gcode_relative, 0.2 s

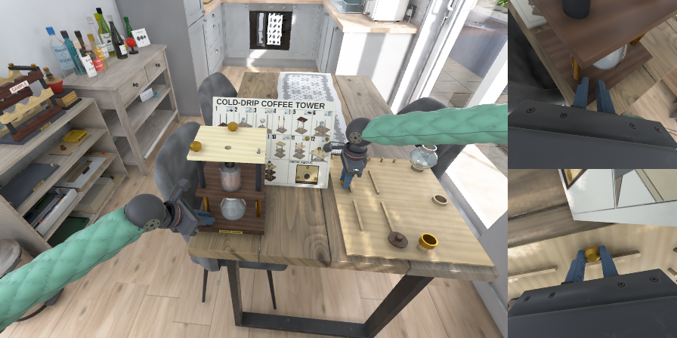R 753 -391 26, 0 0 -100, 98 -17 0, 27. L 623 84 43, 41 -58 -70, -82 -57 0, 16. Base. Camera 144 -9 647, 75 -7 -66, -9 -100 0

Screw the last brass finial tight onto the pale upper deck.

T1 G91 G1 X0.0 Y0.0 Z0.0 A0.0 B0.0 C0.0 S20.3
